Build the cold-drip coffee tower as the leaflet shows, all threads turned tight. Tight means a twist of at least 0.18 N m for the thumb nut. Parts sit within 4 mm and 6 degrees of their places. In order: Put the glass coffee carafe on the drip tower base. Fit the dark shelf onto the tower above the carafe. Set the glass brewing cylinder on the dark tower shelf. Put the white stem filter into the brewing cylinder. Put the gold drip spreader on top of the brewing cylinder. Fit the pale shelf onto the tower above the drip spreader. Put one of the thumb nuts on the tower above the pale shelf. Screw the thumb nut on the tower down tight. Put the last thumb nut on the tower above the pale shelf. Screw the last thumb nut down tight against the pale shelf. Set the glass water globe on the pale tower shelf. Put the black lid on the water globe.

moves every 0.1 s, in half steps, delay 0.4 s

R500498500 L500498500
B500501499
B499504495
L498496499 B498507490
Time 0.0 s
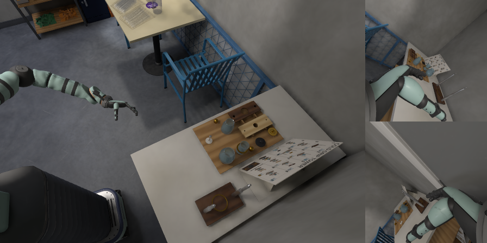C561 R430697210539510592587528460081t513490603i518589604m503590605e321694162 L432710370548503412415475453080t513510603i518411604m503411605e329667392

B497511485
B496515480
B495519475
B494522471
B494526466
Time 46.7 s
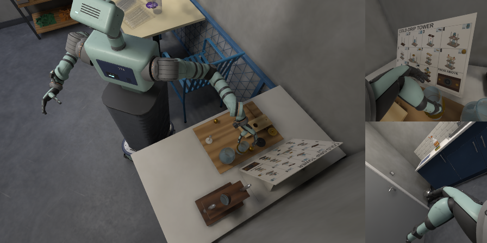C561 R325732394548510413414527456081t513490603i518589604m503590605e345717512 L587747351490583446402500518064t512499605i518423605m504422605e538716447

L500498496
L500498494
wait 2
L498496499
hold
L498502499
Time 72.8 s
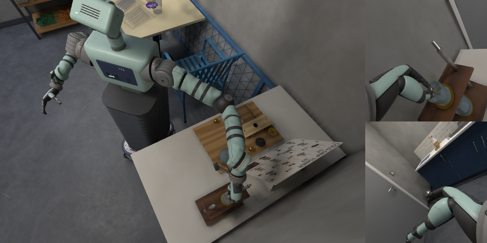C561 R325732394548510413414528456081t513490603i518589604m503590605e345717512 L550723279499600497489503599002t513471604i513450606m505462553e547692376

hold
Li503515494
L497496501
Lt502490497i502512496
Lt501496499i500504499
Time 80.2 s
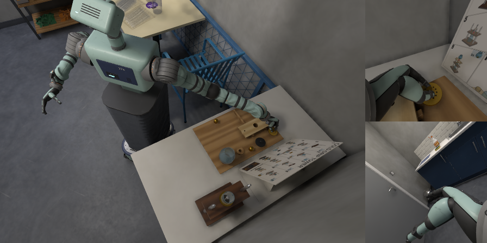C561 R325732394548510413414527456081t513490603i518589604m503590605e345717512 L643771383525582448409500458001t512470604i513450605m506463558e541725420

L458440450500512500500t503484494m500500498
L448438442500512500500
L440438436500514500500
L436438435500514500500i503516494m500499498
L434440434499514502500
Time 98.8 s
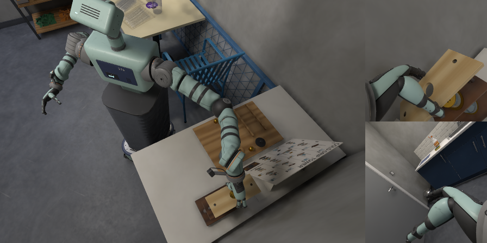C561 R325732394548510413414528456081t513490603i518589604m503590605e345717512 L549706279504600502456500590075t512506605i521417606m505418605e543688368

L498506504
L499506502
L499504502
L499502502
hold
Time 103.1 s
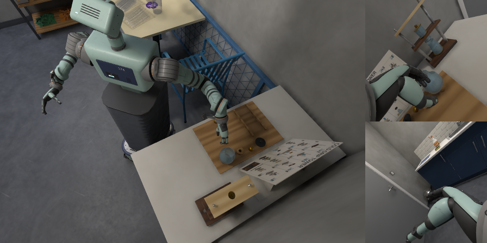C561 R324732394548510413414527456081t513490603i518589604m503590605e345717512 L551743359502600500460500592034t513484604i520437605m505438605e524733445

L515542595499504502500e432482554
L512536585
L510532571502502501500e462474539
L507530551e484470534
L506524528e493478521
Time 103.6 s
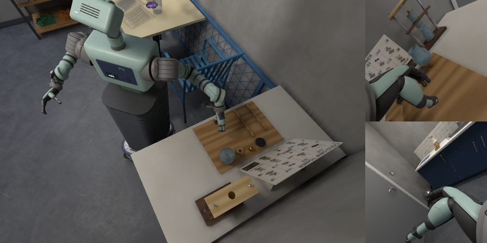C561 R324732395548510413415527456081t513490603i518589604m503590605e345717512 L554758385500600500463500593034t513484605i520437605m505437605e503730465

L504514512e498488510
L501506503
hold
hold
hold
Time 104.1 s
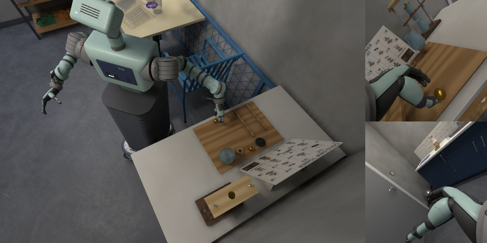C561 R324732395548510413415527456081t513490603i518589604m503590605e345717512 L556766400500600500464500593034t513484605i520437605m505437605e497724472

hold
hold
L502498494
hold
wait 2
L497506497500502500500
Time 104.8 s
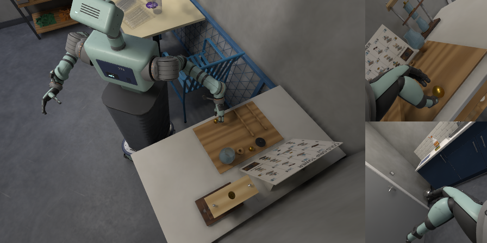C561 R324732395548510413415527456081t513490603i518589604m503590605e345717512 L556767400500600501464499593034t513484605i520437605m505437605e498724472

L496514494497502501500t500497500i500502500m500503500e499498502
L498522495t500495500i500505500m500505500e504492506
L499528497t500495500e507492505
L499524497t500495500i500505500m500505500e502498501
L499516497t500501500i500505500m500505500e499502497
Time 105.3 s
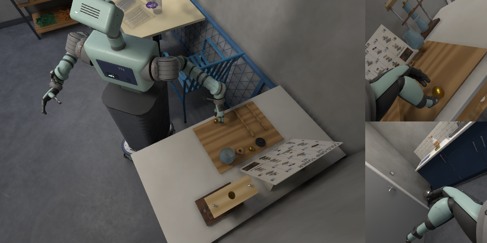C561 R324732395548510413415527456081t513490603i518589604m503590605e345717512 L556769400500600500465500594033t513484605i520437605m505438605e498724472

L499508497t500501500i500505500m500505500
Li500505500m500505500
Li500499500m501505500
Lt500495499i500501499m500501499
Lt501487497i499504499m500503498
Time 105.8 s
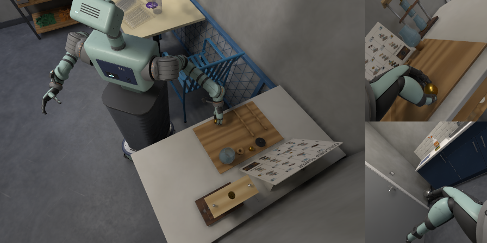C561 R324732395548510413415527456081t513490603i518589604m503590605e345717512 L556774399500600499465500594023t513480605i520445605m505445605e498724472

Lt501484496i499507498m500504497
Lt501487497i499506499
Lt501487497i499507498m500506498
L501496498
L501490498
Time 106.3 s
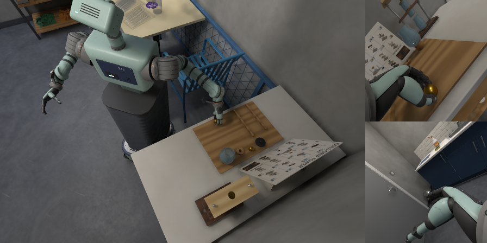C561 R324732395548510413415527456081t513490603i518589604m503590605e345717512 L555775399500600500465500594019t513478604i520446605m505447605e498724472

L500482496t501487496m499507497
L501472487500496500500t501486496i499507498
L503462477500492500500
L506452459500484500500t501484496i499508498m500507497
L510446444500476500500t501483495i499509497m500508497e535512478
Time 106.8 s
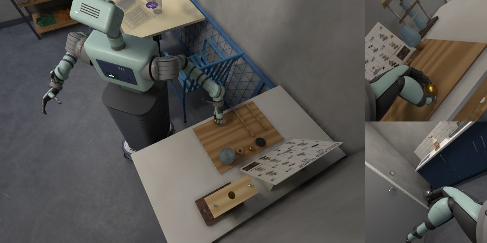C561 R324732395548510413415527456081t513490603i518589604m503590605e345717512 L556773399500600500465500594019t513478604i520446605m505447605e499723473

L516444431500472500500e550520462
L520442421500468500500e566518450
L523436419501466498500e576512441
L527434420501466498500
L528432423500466500500
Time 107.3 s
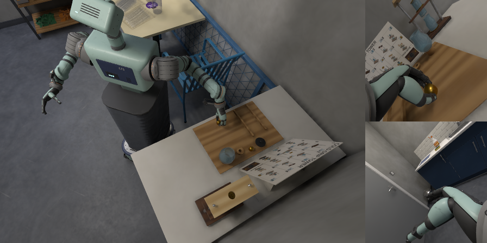C561 R324732395548510413415527456081t513490603i518589604m503590605e345717512 L558760387499600500449500586018t513478604i520446605m505447605e508724468

L529430425498468499500
L530430428498468499500
L531428431500468500500
L533426431500470500500
L532426429498470499500
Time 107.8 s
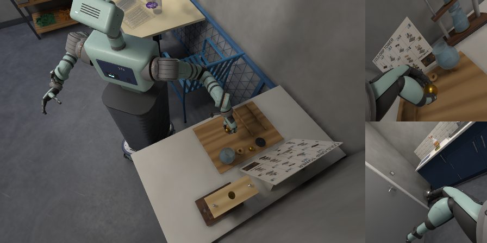C561 R325732395548510413414527456081t513490603i518589604m503590605e345717512 L566742366500600500425500566018t513478604i520447605m505447605e532723449

L530428428499470497500e551440409
L527428429501472498500
L522430427500472500500
L517432423498472499500
L510436418498474499500
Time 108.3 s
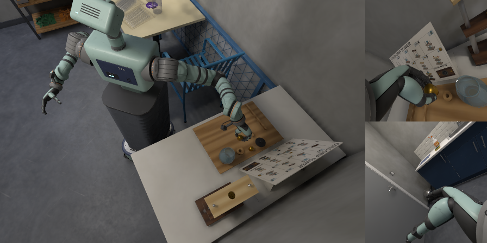C561 R325732394548510413414527456081t513490603i518589604m503590605e345717512 L575723346500600500409500541018t513478604i520447605m505448605e551708424

L501442414498474499500
L492450410499474497500
L483458411499478497500
L480468427498482499500
L481478447500486500500
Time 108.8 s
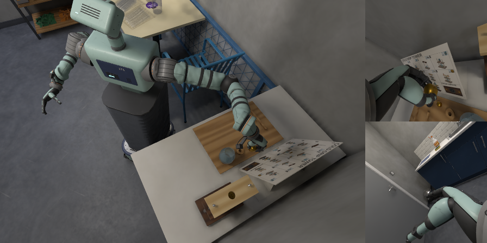C561 R325732394548510413414527456081t513490603i518589604m503590605e345717512 L580706324499600500401499516018t513478604i520447605m505448605e556684399

L485484459499488502500e429356451
L491480459497488501500e406366439
L481480442496486498500
L465494427498484499500
L467508432500488500500
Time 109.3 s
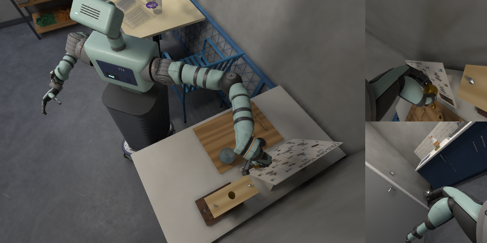C561 R325732394548510413414527456081t513490603i518589604m503590605e345717512 L576698306500600501400500498018t513478604i520447605m505448605e544651380

L475516451498492499500
L488516476497494501500
L498514495
L501506503
hold
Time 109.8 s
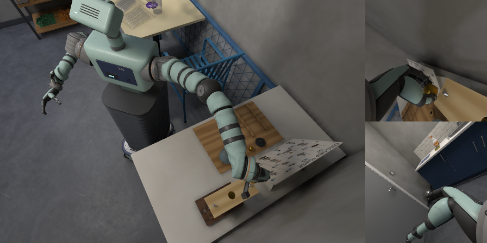C561 R324732394548510413415528456081t513490603i518589604m503590605e345717512 L569698289501600500401501485018t513478604i520447605m505448605e521648357

hold
hold
hold
hold
L500494506
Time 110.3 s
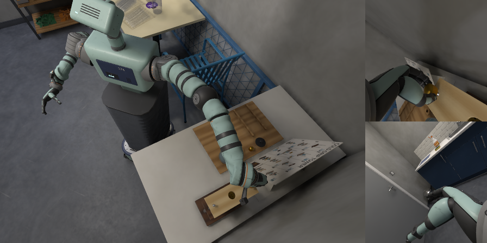C561 R324732394548510413414528456081t513490603i518589604m503590605e345717512 L569701288500600500401500484018t513478604i520447605m505448605e519650355

L499494508
hold
hold
hold
L499498502
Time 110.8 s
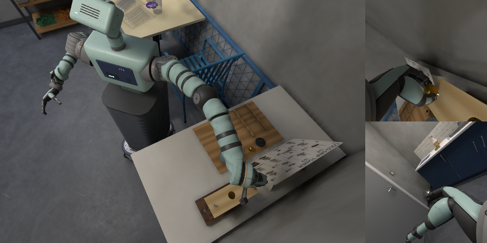C561 R324732394548510413414528456081t513490603i518589604m503590605e345717512 L569700289500600500401500484018t513478604i520447605m505448605e520649356

L501500503
L500502504
L498502504502500501500
L499504502
L499506502
L499506502i498510497
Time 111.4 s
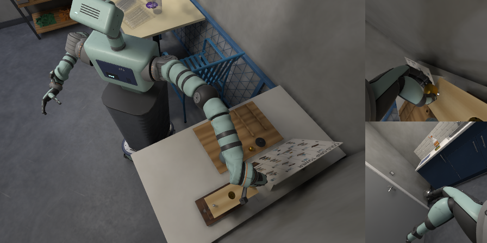C561 R324732394548510413414528456081t513490603i518589604m503590605e345717512 L569701289500600500401500484018t513478604i520447605m505448605e520649356

L499504502
L499504502
L498502504
L498500504
hold
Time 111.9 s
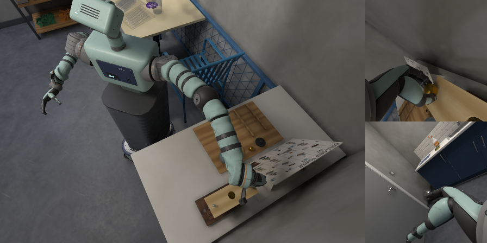C561 R324732394548510413414528456081t513490603i518589604m503590605e345717512 L569704289500600501401500484018t513478604i520447605m505448605e520651355

hold
L498500504500498500500t500488497i499507498m500505498e481498488
L500498504500502500500t500496499i500502499m500501499e474488489
L505494504500540500500t500499500i500501500m500501500e523458533
L505496504500584500500t500499500i500501500m500501500
L503496503499604502500e594468597
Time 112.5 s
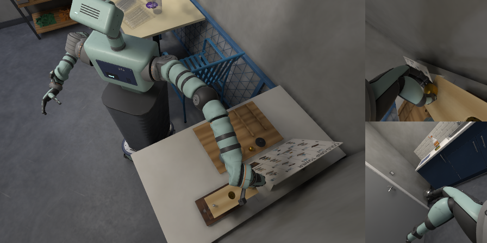C561 R324732394548510413414528456081t513490603i518589604m503590605e345717512 L569705289500600501401500484018t513478604i520447605m505448605e518650354

L501498503499608502500
L498500499499608502500
L495500496497610501500t499496499e601614574
L494500493497608501500i499503499e570624544
L501498498500606500500i499504499e532600507
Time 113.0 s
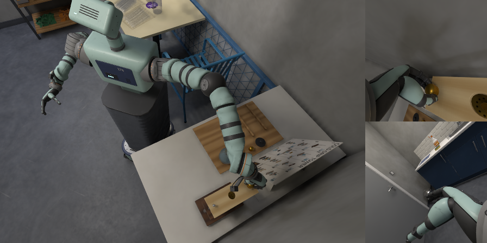C561 R324732394548510413415528456081t513490603i518589604m503590605e345717512 L569704289500600501410499544021t514480605i520446606m505448605e535643372

L496498498500604500500i499504499
L494498498498596499500t500500499i499502499m500497500
L492498499498568499500t500504500i500500499m500494500
L491496501t500505500i500499499
L498492504500474500500t501504500i500498499
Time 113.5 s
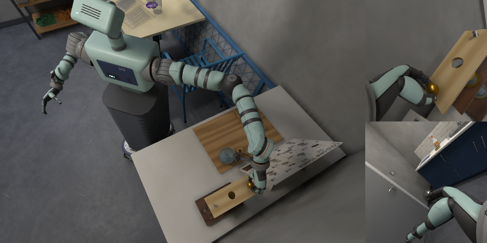C561 R325732394548510413414527456081t513490603i518589604m503590605e345717512 L570705288500600501490499600019t513478604i520444606m505448605e550670380

L504492506501428498500t501503500i500498500m500499500
L501494507501406498500t501500500i500497500m500498500
L496496505498398499500t500498500i500498501
L494498500497394501500
L494498498499394502500
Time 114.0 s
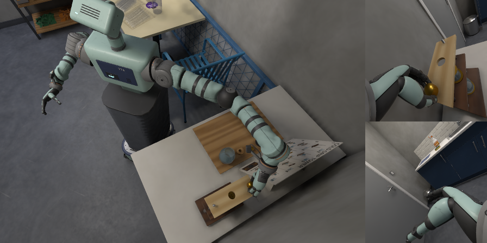C561 R324732394548510413415528456081t513490603i518589604m503590605e345717512 L570705288500600501512499599027t513483604i520443605m505443605e550671379

L499496502500394500500
L499494502501392498500t500501501i500501500
L497492501499392497500t500496501i500505500m500504500
L496494500498392499500t500499500i500501500m501500500e416540409
L497498503500420500500t501489498i500505499m500505499
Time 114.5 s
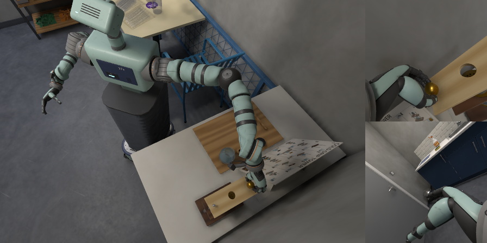C561 R325732394548510413414527456081t513490603i518589604m503590605e345717512 L569705289500600501424499565028t513481604i520441605m505441605e537645374

L498502504500462500500t502476492i499511496m500511496e457532456
L505496504500516500500t503468486i498517494m499516493
L507492505500568500500t504470487e554446563
L507492505500598500500t505472488m500512495e595458595
L506494502499610502500t504474490i499512496m500509497e606496600
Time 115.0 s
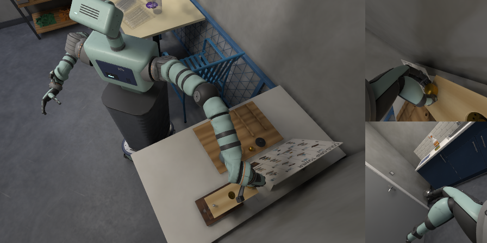C561 R324732394548510413415528456081t513490603i518589604m503590605e345717512 L568705289500600501401500484021t513478604i520444605m505444605e517650354

L504494502499606502500t503478492i499510497m500506498
L503494499497598501500t501482494i499508498m500503499
L498496495497596501500t499488497i499505499m500499500
L497498497500602500500t498492498i499504499m500497501
L499498497500606500500t498495499i499503499m500497501
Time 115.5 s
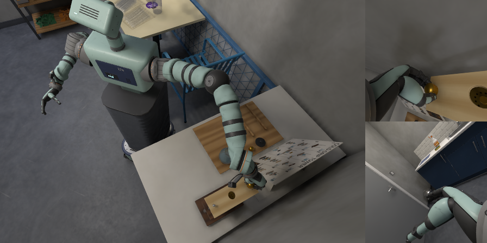C561 R324732394548510413415528456081t513490603i518589604m503590605e345717512 L569705289500600501416499554018t514477604i520446605m505448604e538645375

L497498497498606499500t498497499i499503499m501497501
L493498495497596501500t499498499i499503499m500499500
L491498496497560501500t501500500i500502500m500501500
L492498499498514499500t502501500i501500500
L497498503501456498500t502500500i501498500m500500499e519500534
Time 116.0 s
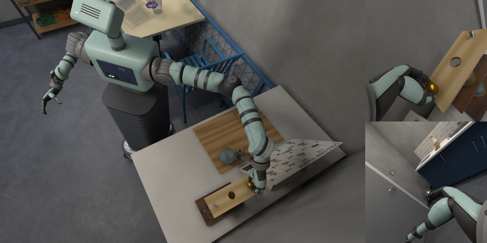C561 R325732394548510413414527456081t513490603i518589604m503590605e345717512 L570705289500600502494498600019t514476604i520443606m505446605e550673379

L498496504500412500500t502501500i500497500m500498500
L498494504498396499500t501502500i500497500m500497500
L495496502498396499500m500497500e498430516
L494500500499402502500m500497500e486450488
L498498499499404502500t499501500e486500470
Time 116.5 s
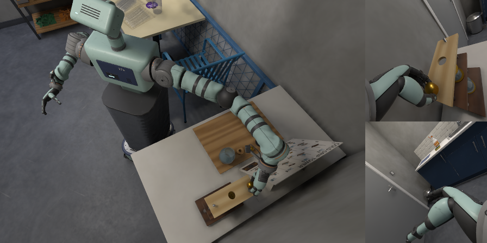C561 R325732394548510413414528456081t513490603i518589604m503590605e345717512 L570705288500600501505499600022t514479604i521442606m505446604e550674380

L500496500500400500500i500501500m500498501
L497498501500396500500t499499501i499503500m500500501
L496496500501394498500t499498500i499502499m500499500
L494496500501396498500t501487497i499507498m500505498
L490496498501428498500t503473491i499512497m500511496
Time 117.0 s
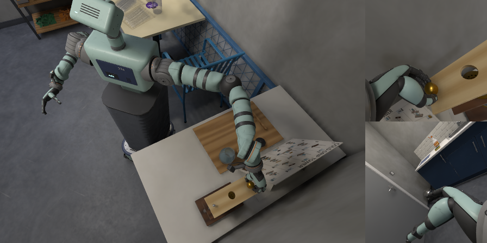C561 R324732394548510413414528456081t513490603i518589604m503590605e345717512 L569705289499600501421499561027t514480604i521439606m505442604e548667376

L492496499501472498500t506462483i498517494m499517493
L501498503500526500500t506467485i498514495m499512495
L506498502501576503500t507472488i498515495
L506498502501602503500t507474490i498513496m501510496
L506498502501608503500t506477491i499511497m501507497e543450585
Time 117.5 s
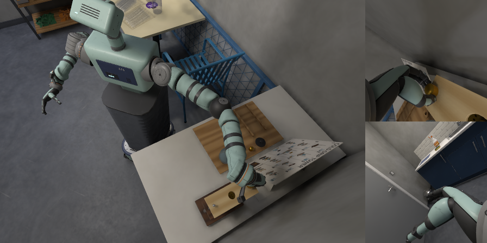C561 R324732394548510413415528456081t513490603i518589604m503590605e345717512 L569705289500600500401500484018t510476604i520445604m505446603e537675358

L503498499502606501500t505481494i499509498m501503499
L499498493500604500500t502486495i499507498m500501500e519478549
L499496493499604502500t501490498i498505499m500499501
L500496496499604502500t502493499i498504499m501499501
L500498496499606502500t502495499i499504499
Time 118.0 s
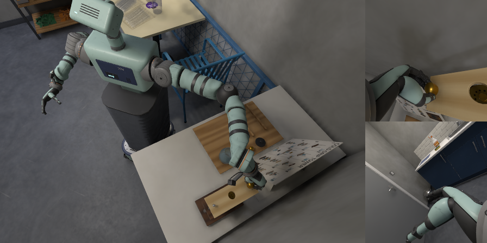C561 R324732394548510413415528456081t513490603i518589604m503590605e345717512 L569705289500600501418499557016t512476604i520445605m505449603e548665378

L499498497499606502500i499503499m500498500
L495498496497580501500t499496498m500498500
L493498497497538501500t498495499i499506499m500499500
Lt499489497m500503499
Lt500482495i499508498m500506498
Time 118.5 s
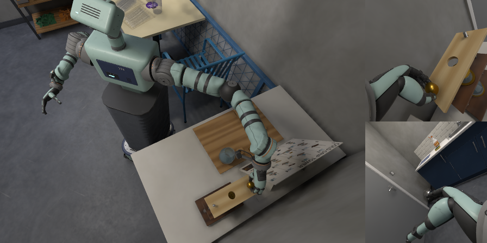C561 R325732394548510413414527456081t513490603i518589604m503590605e345717512 L570705288501600501503499600019t513477604i520444605m505447604e549677376

Lt501483495
L497498501500502500500t501493498i500504499m500502499
L495498502500504500500t501501500i500499500m500499500
L497496503500476500500t501502500m500498500
L498496504502428501500t501503500i500498500m500497500
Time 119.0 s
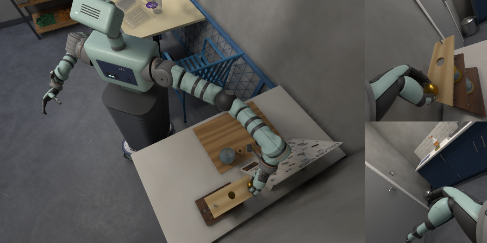C561 R325732394548510413414527456081t513490603i518589604m503590605e345717512 L569705288501600500529500596018t511477604i519445605m505447604e547678372

L498496504500402500500i500498500m500497500
L495496502498396499500t500502500
L494496500498400499500e488428502
L496498500500408500500t500501500i500499500e483462478
L500498500499410502500m500499501e487518462
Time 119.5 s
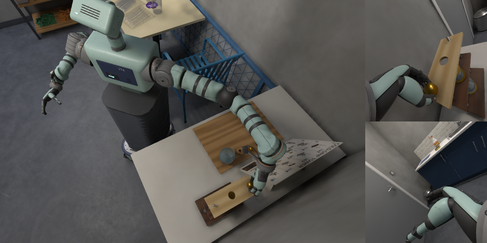C561 R325732394548510413414527456081t513490603i518589604m503590605e345717512 L569705288500600501495499600023t512479604i520443605m505444604e551672381

L503498499499404502500
L501498498500396500500t501497500i500503500m500501501
L496496498501394498500t501496500i500502500m500501500
L492494499501404498500t502483496i500507498m500507498
L492494499501442498500t505470489i499513496m499512495
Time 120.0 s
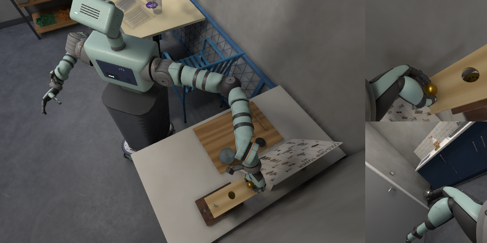C561 R324732394548510413415528456081t513490603i518589604m503590605e345717512 L569705289499600501417499556027t512481604i520441605m505442605e547668374

L496498500501488498500t506464483i498516494m499515493
L501500503500542500500t505472488i498512496m499512495
L503498503501586503500t505475490i498512496
L505498504501604503500t505476491
L503498503501606503500t503478492i499511497m501509496e540448586
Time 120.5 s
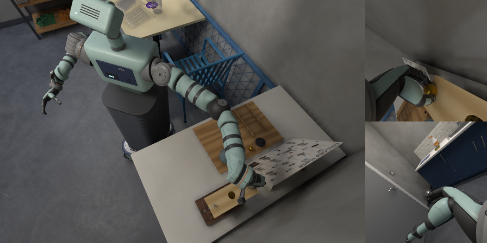C561 R324732394548510413415528456081t513490603i518589604m503590605e345717512 L568705288500600500401500484018t510476603i520446604m505445604e537676358

L502498501500598500500t501481494i499508498m501506498e521434565
L499498497500590500500t499484495i499507498m501505498e513464547
L496496498499590502500t498488497i499505499m500503500
L500498500499598502500t499490497i499505499m500503499
L504498502499604502500t500491498m500504499
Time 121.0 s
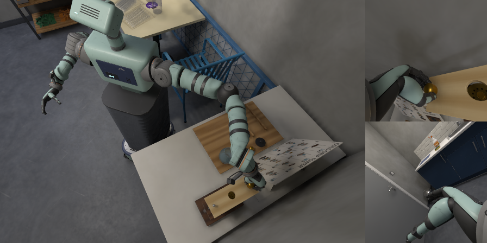C561 R324732394548510413415528456081t513490603i518589604m503590605e345717512 L569705289500600501421500561018t514476604i520445605m505447604e548663379

L502498501499608502500t500491498
L498498499499586502500t499496499i500503499m500502499
L496498498498544499500t499500500i500501500m500500501
L500498500500490500500t499501500i500499500m500499500
L501496503502434501500t499501500i500498500m500498500
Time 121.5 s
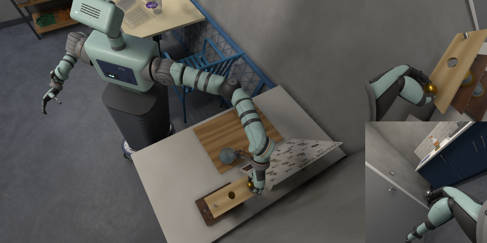C561 R324732394548510413414528456081t513490603i518589604m503590605e345717512 L569705289500600501501499600019t513476604i520444605m505445605e549676378

L498496504501402498500t499501500i500497500m500497500e524452557
L495496502498396499500t500502500m500497500
L494496500497402501500i500498500
L496498498500410500500i500499500e482454482
L500498500500414500500t500501500m500499500e489514465
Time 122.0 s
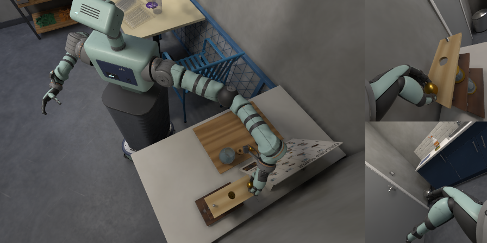C561 R325732394548510413414527456081t513490603i518589604m503590605e345717512 L569705289500600502496498600022t512478604i520442605m505444605e551672381

L501496498498406499500
L498498499500398500500t500498500i500502500m500502500
L496496498500394500500t501496500i500505500m500504500
L494496498501398498500t501499500i500503500m500502500
L491494496501432498500t502490498i499503499m500502499
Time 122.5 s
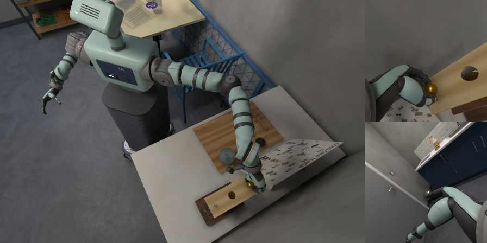C561 R324732394548510413415528456081t513490603i518589604m503590605e345717512 L569705289500600501420500559027t512480604i520440605m505441605e547667375

L493496497501478498500t504478494i499507498m500506497
L499500502502534501500t504470488i498512496m500511495
L502498505501580503500t503474489m500512495
L503498508499602502500t503474489i498512496m499514495
L504498506500606500500t501475490i498511496m499512495
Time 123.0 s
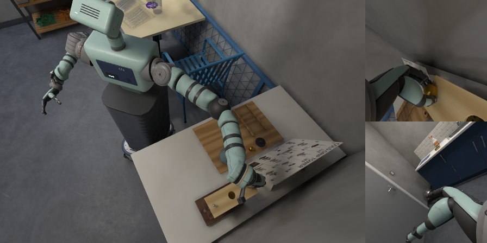C561 R324732394548510413415528456081t513490603i518589604m503590605e345717512 L569705288500600500401500483021t512478604i520444605m505444605e537676358

L501496503500592500500t499477492i499510497m499510497
L501496503500572500500t496479492i499509497m500508497
L500496500500562500500t495482494i499508498m501507498e504472528
L500496500500566500500t493487496i499505499m501505499e517536522
L504496502499582502500t494489497m501504499
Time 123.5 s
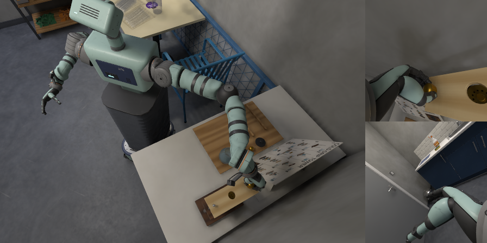C561 R324732394548510413415528456081t513490603i518589604m503590605e345717512 L568705288500600500418500557017t517475604i520445605m504446604e548664378

L506496502499598502500t496491497i499503499
L504496502499606502500t496492497m500504498
L502498501499596502500t497494499i499502500m500503499
L500498500498558499500t499499500i500501500m500501500
L500498500498510499500t500501500i501500500m500499500
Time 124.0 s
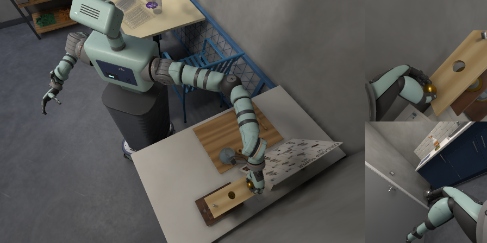C561 R324732394548510413415528456081t513490603i518589604m503590605e345717512 L568705289500600501475499597019t514476604i520445605m505444605e551672382

L504496502500454500500t500501500i500499500
L503496503502414501500t500501500i500498500m500498500
L497496503500398500500t500502500i500498500m500497500
L494496500498398499500i500498500e493424512
L493496497498410499500e482442486
